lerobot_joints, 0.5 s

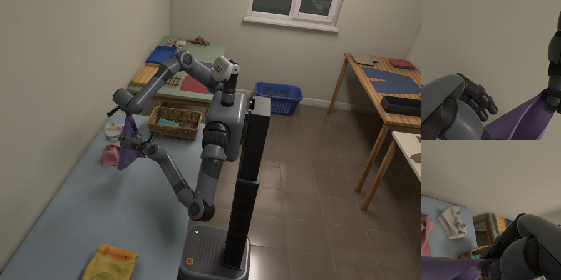R joints 135 14 -113 79 116 -107 109, 527 14 1203, -26 -40 -88, 66 -74 14, 0, tips 17 43 122, 24 54 126, 6 42 122, -13 47 121. L joints -3 46 -31 136 -11 -28 131, 507 69 1116, 38 -91 -17, -92 -39 0, 36, tips 17 -20 124, 26 -73 125, 6 -73 125, -15 -74 121. Torso joints 711. Base. Camera -18 1423 2098, 7 -82 -57, -98 -15 9
{"right_j1.pos": 134.9, "right_j2.pos": 14.3, "right_j3.pos": -112.9, "right_j4.pos": 78.7, "right_j5.pos": 116.4, "right_j6.pos": -107.1, "right_j7.pos": 108.6, "right_grip.pos": 0, "right_thumb_x.pos": 17.4, "right_thumb_y.pos": 42.6, "right_thumb_z.pos": 122.5, "right_index_x.pos": 24.0, "right_index_y.pos": 53.6, "right_index_z.pos": 125.9, "right_middle_x.pos": 5.6, "right_middle_y.pos": 41.7, "right_middle_z.pos": 121.9, "right_ring_x.pos": -12.6, "right_ring_y.pos": 47.1, "right_ring_z.pos": 121.1, "left_j1.pos": -3.3, "left_j2.pos": 46.4, "left_j3.pos": -30.9, "left_j4.pos": 135.7, "left_j5.pos": -10.9, "left_j6.pos": -28.2, "left_j7.pos": 131.4, "left_grip.pos": 38, "left_thumb_x.pos": 16.8, "left_thumb_y.pos": -20.4, "left_thumb_z.pos": 123.8, "left_index_x.pos": 25.9, "left_index_y.pos": -72.9, "left_index_z.pos": 124.6, "left_middle_x.pos": 5.6, "left_middle_y.pos": -73.5, "left_middle_z.pos": 124.7, "left_ring_x.pos": -15.0, "left_ring_y.pos": -73.7, "left_ring_z.pos": 120.7, "t1.pos": 711.1, "forward.pos": 0.0, "left.pos": 0.0, "turn_left.pos": 0.0}

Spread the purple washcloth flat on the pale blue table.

{"right_j1.pos": 134.9, "right_j2.pos": 14.3, "right_j3.pos": -112.9, "right_j4.pos": 78.7, "right_j5.pos": 116.4, "right_j6.pos": -107.1, "right_j7.pos": 108.7, "right_grip.pos": 0, "right_thumb_x.pos": 20.9, "right_thumb_y.pos": 68.1, "right_thumb_z.pos": 109.2, "right_index_x.pos": 21.9, "right_index_y.pos": 31.8, "right_index_z.pos": 116.3, "right_middle_x.pos": 5.6, "right_middle_y.pos": 38.9, "right_middle_z.pos": 120.0, "right_ring_x.pos": -13.0, "right_ring_y.pos": 47.0, "right_ring_z.pos": 121.1, "left_j1.pos": 2.1, "left_j2.pos": 43.0, "left_j3.pos": -35.3, "left_j4.pos": 133.1, "left_j5.pos": -12.3, "left_j6.pos": -31.9, "left_j7.pos": 132.1, "left_grip.pos": 38, "left_thumb_x.pos": 16.9, "left_thumb_y.pos": -20.0, "left_thumb_z.pos": 123.9, "left_index_x.pos": 25.8, "left_index_y.pos": -73.0, "left_index_z.pos": 125.3, "left_middle_x.pos": 5.6, "left_middle_y.pos": -73.5, "left_middle_z.pos": 125.1, "left_ring_x.pos": -15.2, "left_ring_y.pos": -74.0, "left_ring_z.pos": 120.7, "t1.pos": 711.1, "forward.pos": -0.1, "left.pos": 0.0, "turn_left.pos": 0.0}
